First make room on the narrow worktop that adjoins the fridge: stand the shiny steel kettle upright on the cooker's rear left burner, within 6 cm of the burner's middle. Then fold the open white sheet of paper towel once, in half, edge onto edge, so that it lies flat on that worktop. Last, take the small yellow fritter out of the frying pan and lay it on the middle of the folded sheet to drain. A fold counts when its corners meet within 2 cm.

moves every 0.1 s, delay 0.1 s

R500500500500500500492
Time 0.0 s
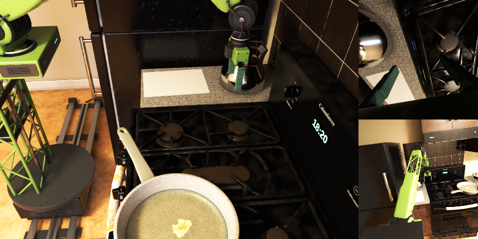C540 R548654488500600500508500400104e459521512

R501492503499498501500
R503479509497495502484
R505467514495492503500
R506461517494490504488
R507461521493489505500
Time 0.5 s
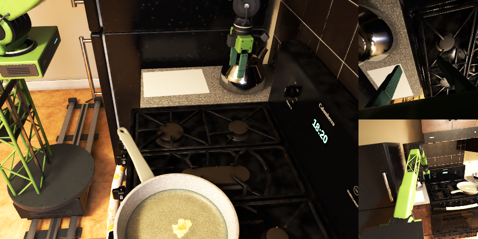C540 R549646492498600496515496401086e458518516

R509462526492489505492
R510470532493489505500
R511479537493489505497
R511488540493489504500
R511495544494490504500
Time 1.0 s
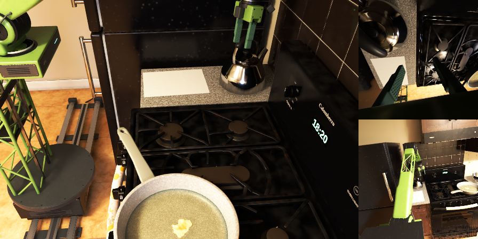C540 R555628509491598480537485408068e457515531

R511500544495491504500
R512502543495492503497
R510501538495493503500
R507500530496494502500
R505502518498496502500
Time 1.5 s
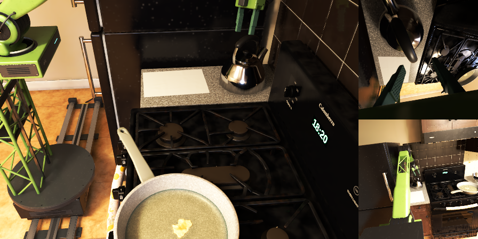C540 R561627531488594469552480417065e462520548

R502500508499498501500
hold
hold
R500502500500500500496
R505511501
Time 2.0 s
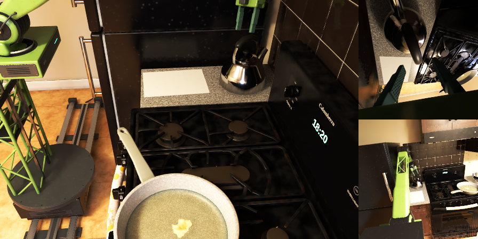C540 R562628534488594468555479419065e464521552

R511522503500500500489
R513531503
R512534502500500500491
R508528499
R504523497
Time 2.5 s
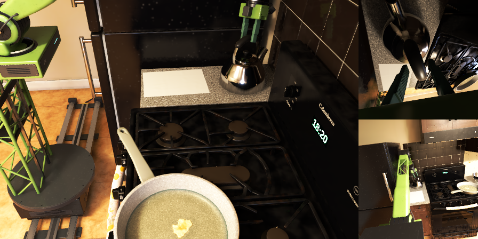C540 R567641535488594468555479419046e470531552

R501513497
hold
hold
R500499500500500500460
R500500500500500500460
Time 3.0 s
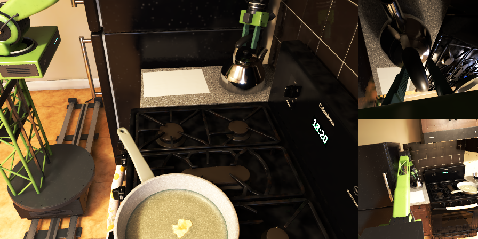C540 R568646534488594468555479419045e472534552

R500500500500500500460
R500499500500500500469
hold
hold
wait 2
R497489499
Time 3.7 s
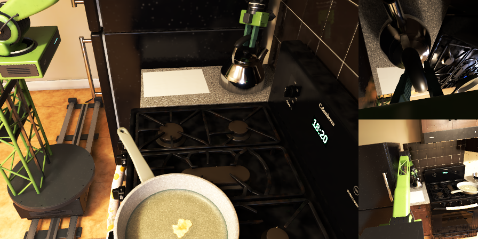C540 R568646534488594468555479419027e472534552

R493479496
R485473487
R480473477501500499500
R475479467
R472485462500500500500
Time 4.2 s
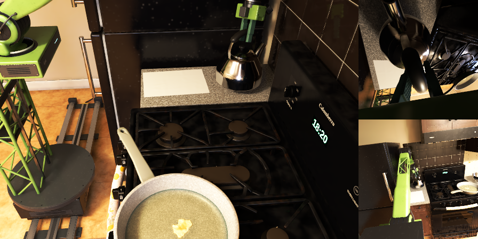C540 R562638529488594468555479419027e466525548

R474491458
R478492456
R482492453
R488493452
R495495451
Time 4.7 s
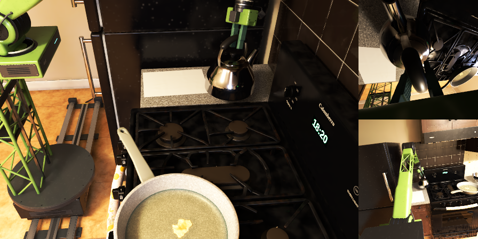C540 R548633503488594468555479419027e458514535

R500497450
R503497450
R505497450
R506498451
R505498453
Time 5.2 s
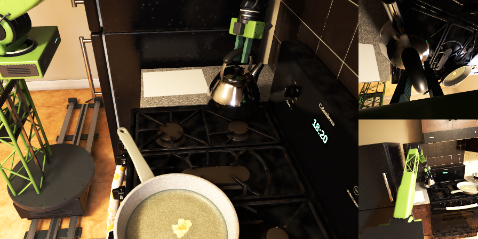C540 R549632479488594468555480419027e457517520

R504502460
R503507470
R503512482
R501511492
R500506498
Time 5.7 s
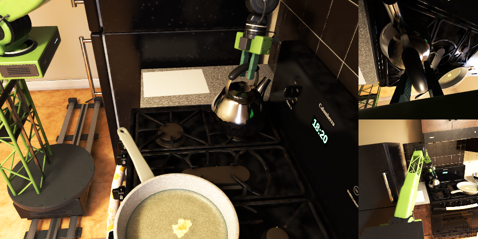C540 R551637459488594468555479419027e459523508

hold
hold
R500497501
hold
hold
hold
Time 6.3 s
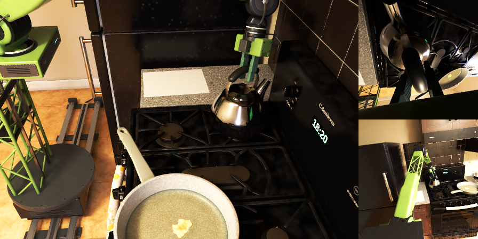C540 R551638459488594468555479419027e460524508

R500500500500500500519
hold
hold
hold
hold
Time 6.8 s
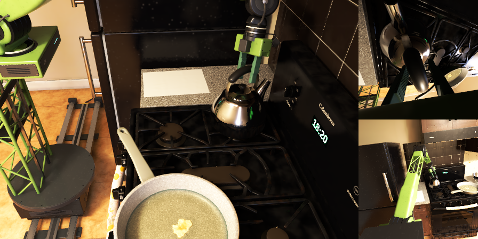C540 R551638459488594468555479419046e460524508

hold
R500496501500500500506
R501487505
R502476509
R501467513
R494468517501499500500
R478480524504498499500
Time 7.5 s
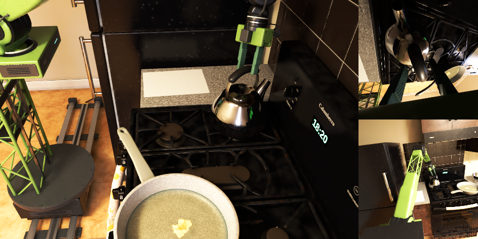C540 R551629462488594468555479419052e458520510

R465493528507497498500
R459497530508496498500
R458497531508496498500
R457497532508496498500
R456497532508496499500
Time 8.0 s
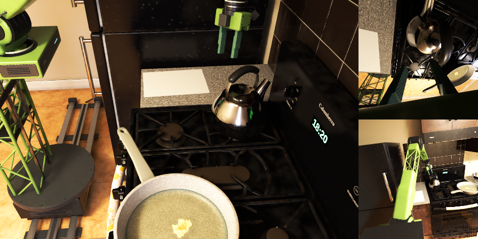C540 R534623477493597478559486421052e443502516

R457497532508496499500
R458498532509496498500
R457497532509496498500
R458497531508496499500
R462498529508496499500
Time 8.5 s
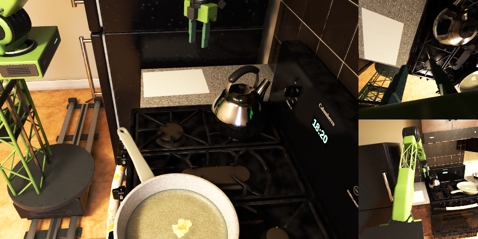C540 R511622495498600492565495424052e425485522

R470498523506497499500
R483498512
hold
R501501500501500501500
hold
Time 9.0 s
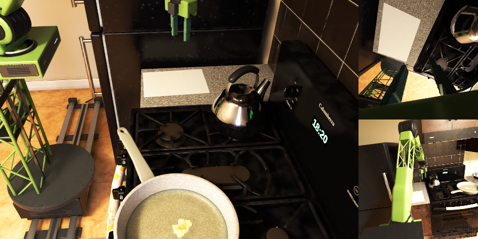C540 R499621505500600499568499427052e416479525

hold
B500499501
B500495503
B500489508
B500482513
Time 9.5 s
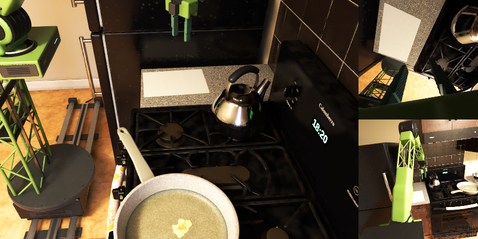C540 R499621504500600500568500427052e417479524

B500476517
B499470522
B498463526
B498457530
B497452534
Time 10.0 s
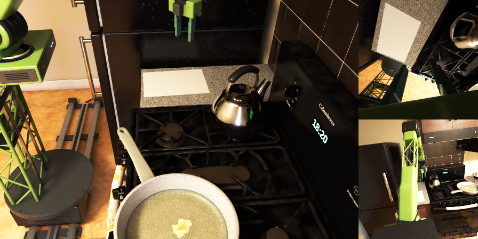C540 R502621504500600500573500432052e419479518

B495447537
B493443540
B490439543
B488435545
B486433547
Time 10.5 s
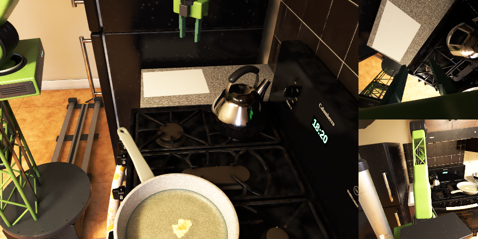C540 R507621502500600500582500443052e422479504

B482431548
B479431549
B477431549
B475432549
B472433549
